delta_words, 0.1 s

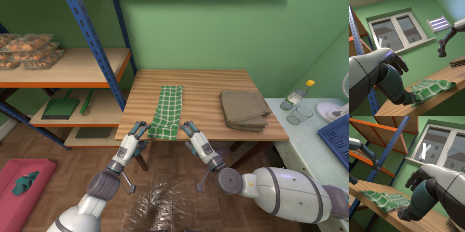R 55 532 300, -41 61 68, -23 -79 57, 70, tips 21 13 153, 30 103 154, 6 103 155. L -138 530 304, 37 51 77, -15 86 -49, 70, tips 21 -13 153, 30 -103 155, 6 -104 154. Base. Head 0 52. Camera 1384, 0 78 62, 100 0 0

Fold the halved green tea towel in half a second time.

R left 16 down 26 near 12 tipaway 7 cw 2 tipleft 4 open 1t500500500m500501500 L left 4 down 24 near 12 tipaway 6 cw 2t500500500i500500500m500500500
